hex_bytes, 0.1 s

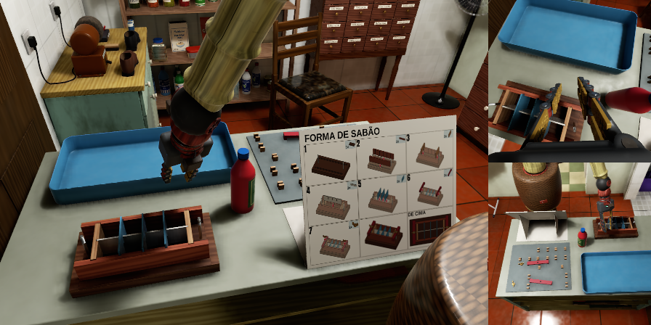R -147 517 629, -26 85 45, 87 0 50, 35. Base. Camera 678, 1 61 79, 100 -1 0

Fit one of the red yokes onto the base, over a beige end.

89290883F8737DD765BC1800800800
